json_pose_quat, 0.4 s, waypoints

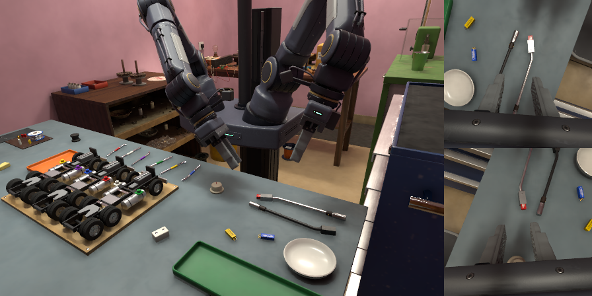R 420 248 88, -8 62 -78, 90 38 21, 32. L 402 404 145, 21 -26 -94, -95 -28 -14, 36. Camera 953 610 426, -73 -54 -42, -59 81 -4
{"right": {"position": [0.420, 0.248, 0.088], "rotation": [0.210, -0.493, -0.804, -0.256], "gripper": 0.032}, "left": {"position": [0.402, 0.404, 0.145], "rotation": [0.040, 0.783, -0.598, 0.168], "gripper": 0.036}}

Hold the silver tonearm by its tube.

{"right": {"position": [0.420, 0.260, 0.082], "rotation": [0.207, -0.490, -0.808, -0.255]}, "left": {"position": [0.398, 0.391, 0.036], "rotation": [0.160, 0.714, -0.659, 0.174]}}
